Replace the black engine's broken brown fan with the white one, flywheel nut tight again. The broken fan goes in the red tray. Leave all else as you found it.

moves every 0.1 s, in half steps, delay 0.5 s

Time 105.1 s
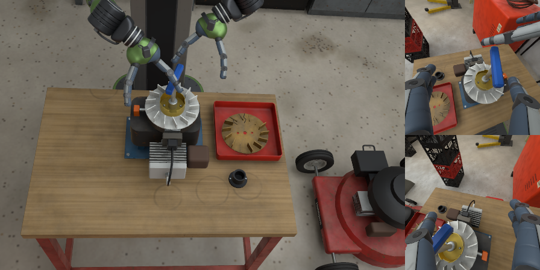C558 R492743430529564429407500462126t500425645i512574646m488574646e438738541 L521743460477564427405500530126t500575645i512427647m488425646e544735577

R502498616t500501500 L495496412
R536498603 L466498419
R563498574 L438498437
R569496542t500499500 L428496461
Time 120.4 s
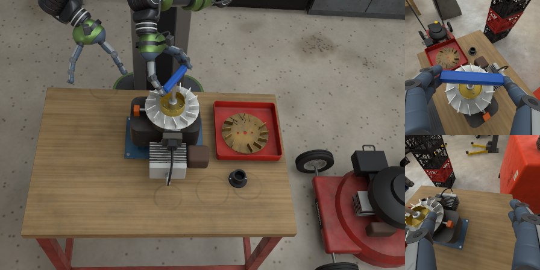C558 R450747451524557422404500470126t500425645i512574646m488574646e441736570 L504746451558573464447500415104t500560646i512439647m488439647e537738544

L500492503
L502482504
L500470503
L500458503
L500444503500502500500
L506434500500506500500
L531438485500516500500
L562454466500528500500
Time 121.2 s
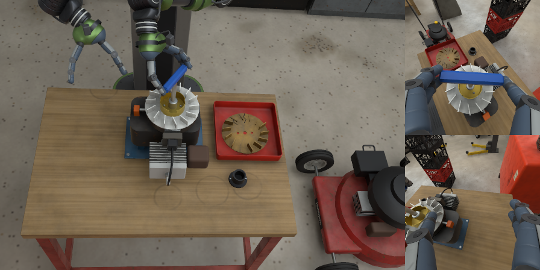C558 R450747451524557422404500470126t500425645i512574646m488574646e441736570 L504744451558573464447500415104t500560646i512439647m488439647e537738543

L594480451500538500500
L611500439500542500500
L621514434499544502500
L622518433497544500500
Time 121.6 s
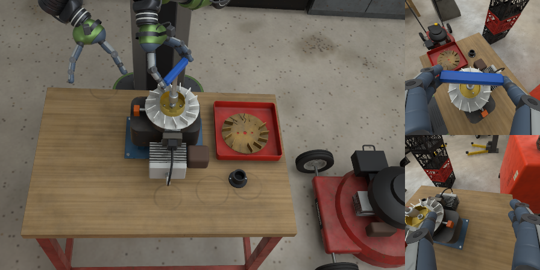C558 R450746451524557422404500470126t500425645i512574646m488574646e441736570 L505735451557573462444500417104t500560646i512439647m488439647e535737541

L620522431497544500500
L620524431497544500500
L619530430497544500500
L618536432497546500500
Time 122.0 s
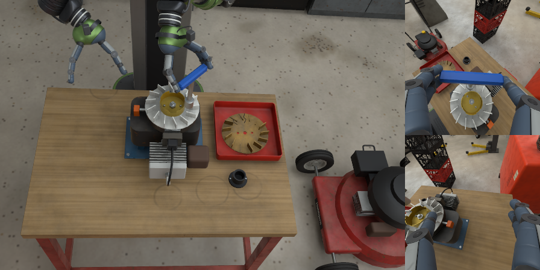C558 R450746451524557422405500470126t500425645i512574646m488574646e441736570 L521734441547574451427501431104t500560646i512439647m488439647e542738545

L612548435498546499500
L608562440498546499500
L593580448497542500500
L577598458497538500500
